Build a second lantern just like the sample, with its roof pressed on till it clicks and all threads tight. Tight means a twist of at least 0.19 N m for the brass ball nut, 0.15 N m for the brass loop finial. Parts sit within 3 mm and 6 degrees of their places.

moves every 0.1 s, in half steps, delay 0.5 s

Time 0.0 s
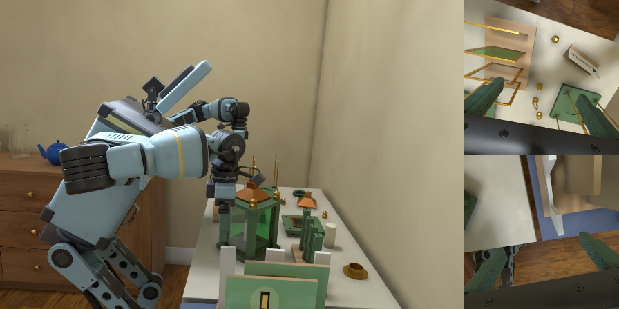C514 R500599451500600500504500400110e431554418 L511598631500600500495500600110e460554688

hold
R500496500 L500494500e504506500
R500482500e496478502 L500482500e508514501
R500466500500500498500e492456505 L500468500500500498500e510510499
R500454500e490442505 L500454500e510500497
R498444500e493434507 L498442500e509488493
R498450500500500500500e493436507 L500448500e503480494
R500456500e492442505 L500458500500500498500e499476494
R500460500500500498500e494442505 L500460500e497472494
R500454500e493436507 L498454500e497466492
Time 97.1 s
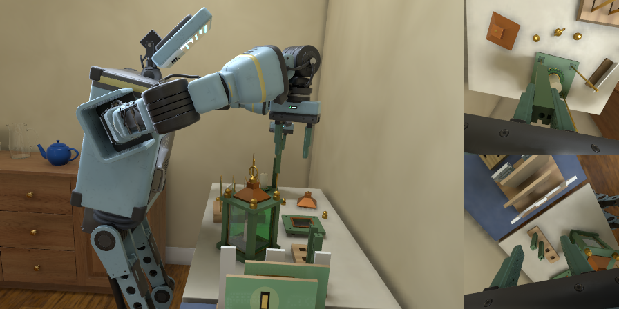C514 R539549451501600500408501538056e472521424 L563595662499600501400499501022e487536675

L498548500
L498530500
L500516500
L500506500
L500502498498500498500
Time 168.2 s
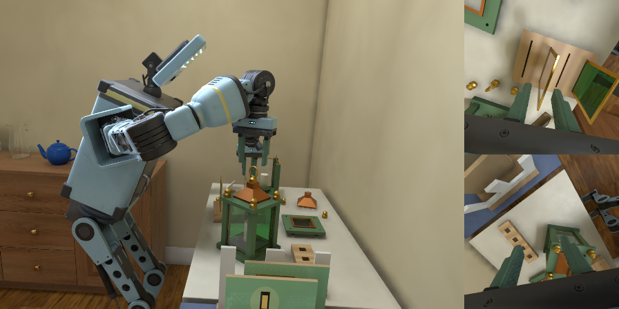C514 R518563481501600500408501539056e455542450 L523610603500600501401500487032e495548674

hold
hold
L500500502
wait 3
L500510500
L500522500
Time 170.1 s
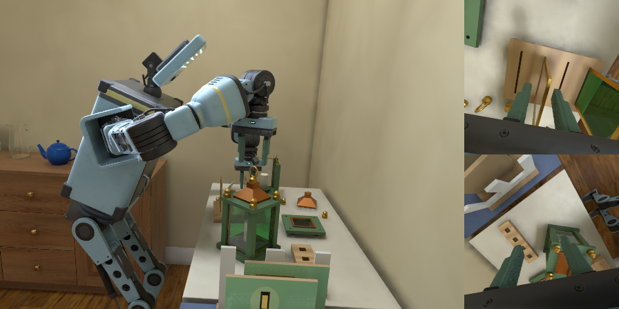C514 R518563481501600500408501539056e455542450 L522625600500600500400500492032e496557671

hold
hold
hold
hold
hold
hold
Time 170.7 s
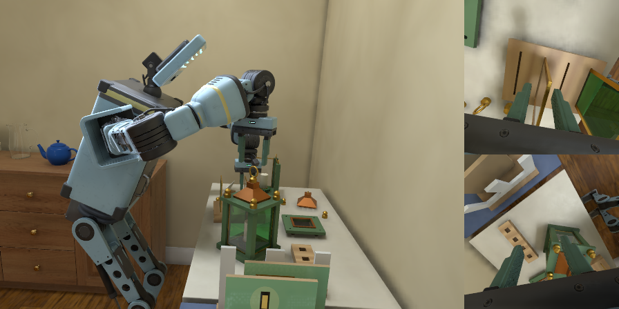C514 R518563481501600500408501539056e455542450 L522626600500600500400500492032e496557671

hold
L500488500
L500470500
L502440500
L502416502
L503400510500506500500e493444509
L506396520502516500500
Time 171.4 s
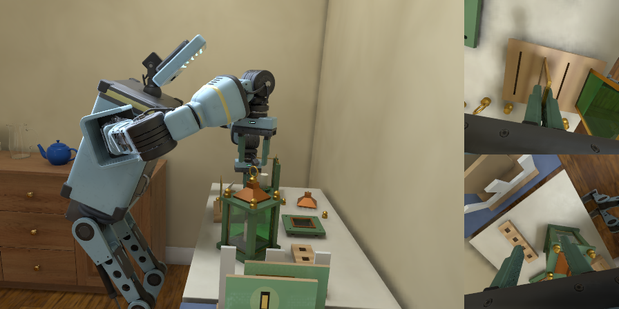C514 R518563481501600500408501539056e455542450 L522625600500600500400500492004e496557671

L511400537502528500500
L519410554500542500500
L527432576500556500500
L532448589500568500500
L535460597500574500500
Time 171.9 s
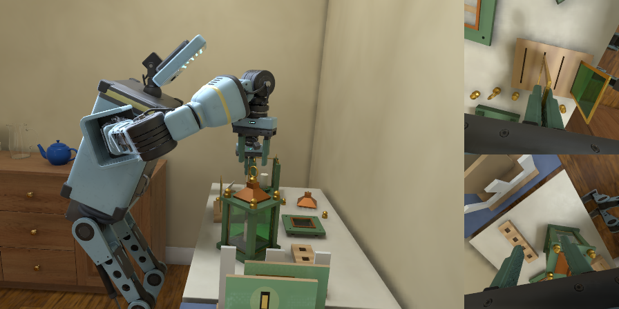C514 R518563481501600500408501539056e455542450 L523606601500600500400500495004e495548673

L535464599500578500500e470496551
L533468599502578500500e472496545
L535466601502578500500e473496539
L535468599502576500500e477498532
L535466595500576500500e480498526
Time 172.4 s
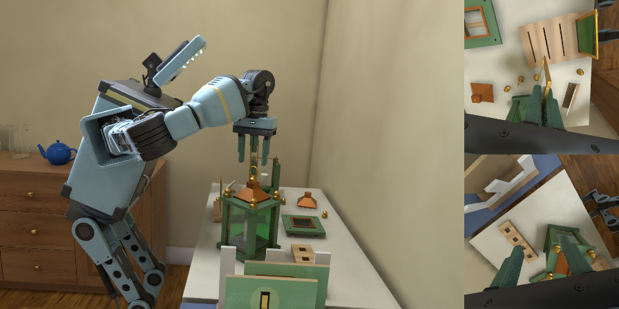C514 R518563481501600500408501539056e455542450 L529586620500600500410500543004e490541684

L530472588502570500500e484496520
L527476574502558498500
L519498554502544498500
L511522535500530500500
L508526517500514500500
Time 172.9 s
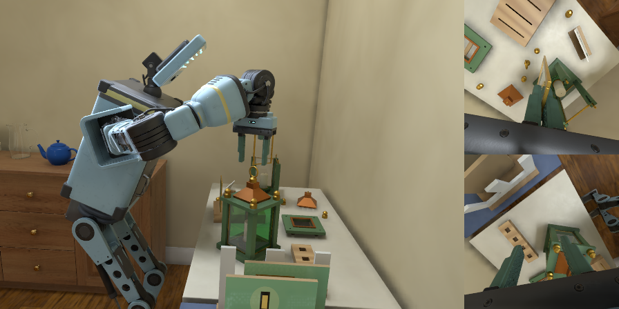C514 R518563481501600500408501539056e455542450 L539577650499600500466500594004e481540697

L503522506
L500512500
hold
hold
L500500498
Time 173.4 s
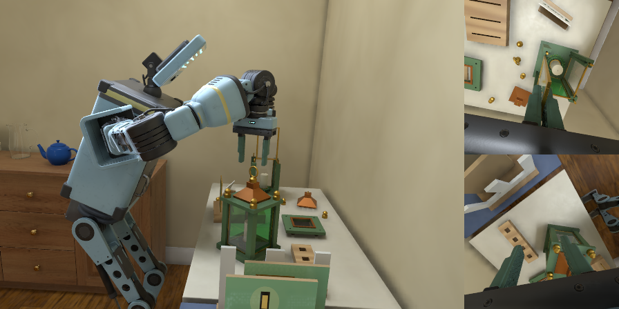C514 R518563481501600500408501539056e455542450 L544577663500600500501500600004e479541699

hold
L500502498500502500500
L498504500
L498508500
L500510500500500502500
L500510500
L500510500
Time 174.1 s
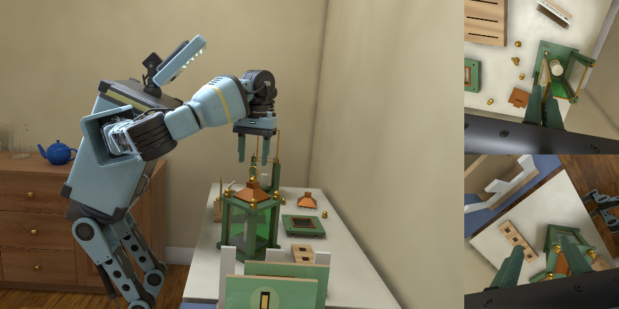C514 R518563481501600500408501539056e455542450 L544579663500600500501500600004e479542700

L500508500
hold
hold
L500512500
L500528500
